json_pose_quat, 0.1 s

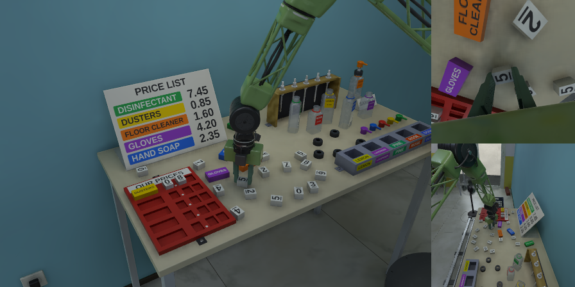R 833 71 832, 0 0 -100, -99 17 0, 33. Base. Camera 787 985 1540, 12 -84 -52, -99 -13 -2
{"arm": {"position": [0.833, 0.071, 0.832], "rotation": [0.000, 0.644, -0.765, -0.003], "gripper": 0.033}, "base": [0.000, 0.000, 0.000]}

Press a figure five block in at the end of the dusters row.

{"arm": {"gripper": 0.000}}
